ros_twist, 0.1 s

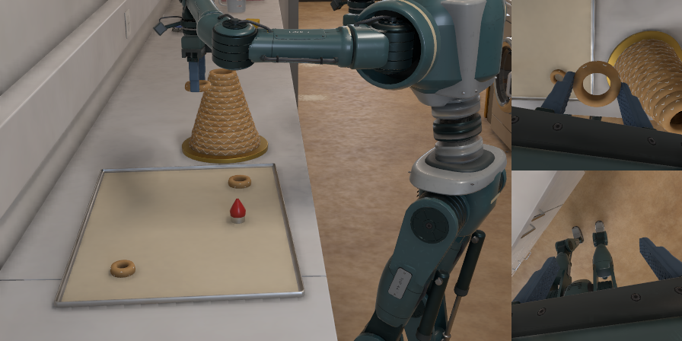R 314 -161 222, 0 0 -100, 0 -100 0, 110. L 529 251 218, 0 1 -100, 44 -90 -1, 58. Base. Camera -583 1612 689, 53 -76 -37, -82 -57 -1

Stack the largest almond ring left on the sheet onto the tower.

right_twist: {linear: {x: 0.000, y: 0.000, z: 0.000}, angular: {x: 0.00, y: 0.00, z: 0.00}}
right_gripper: {position: 0.110}
left_twist: {linear: {x: 0.055, y: -0.214, z: 0.062}, angular: {x: 0.02, y: 0.02, z: 0.06}}
left_gripper: {position: 0.055}
cmd_vel: {linear: {x: 0.000, y: 0.000}, angular: {z: 0.00}}
